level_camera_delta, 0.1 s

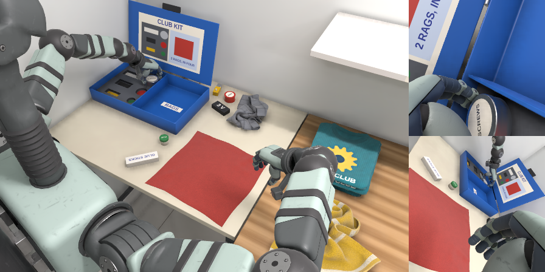R 140 660 533, -9 99 15, -49 -17 85, 36, tips 12 15 104, 18 64 105, 3 64 105, -10 64 102. L -224 811 1147, -11 98 14, -76 1 -65, 48, tips 12 -8 105, 20 -70 105, 6 -68 106, -9 -36 47. Base. Camera 853, -1 70 71, 100 1 0

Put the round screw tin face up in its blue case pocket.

R500500500500500500501t500500500i500500500m500500500r500500500 L500499501500500500485t502486499i499506500m500507498r500500500 B500500500
